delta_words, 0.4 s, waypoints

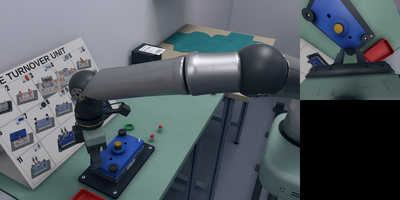R -141 540 541, 0 100 0, 38 0 -93, 35. Base. Camera 1467, 1 54 84, 100 -1 0

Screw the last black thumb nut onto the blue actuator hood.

R right 1 up 12 away 2 tipaway 0 B500500500
